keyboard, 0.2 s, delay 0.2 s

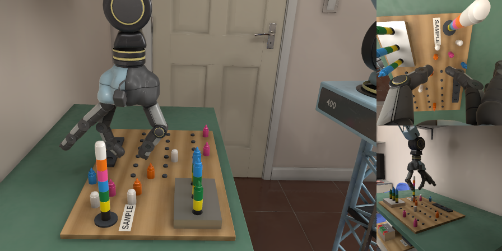R -108 307 600, -1 100 0, -100 -1 7, 28, tips 0 -27 176, 30 125 156, 0 25 178, -30 125 157. Camera 425, 1 39 92, 100 -3 0

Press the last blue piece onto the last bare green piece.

> a33 f12 w11 e1
